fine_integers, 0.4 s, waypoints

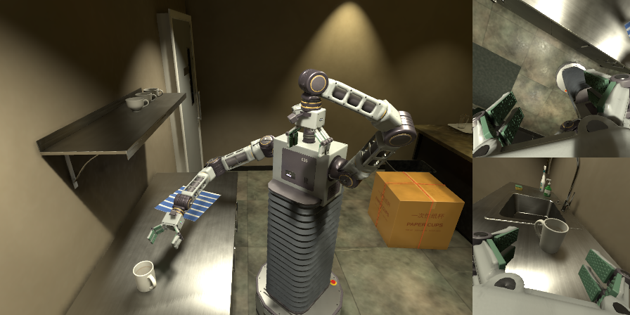R 830 -196 112, 82 45 -35, 47 -88 -3, 112. L 451 256 573, 0 0 -100, 0 -100 0, 112. Camera 1216 727 944, -62 -67 -41, -73 68 -3
83029,-19626,11164,-22929,-5522,-15799,11192,45125,25631,57318,-31404,-10,17,11200

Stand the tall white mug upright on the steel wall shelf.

85406,-19428,11065,-22908,-5612,-16148,11194,45117,25679,57309,-31417,-13,5,11200
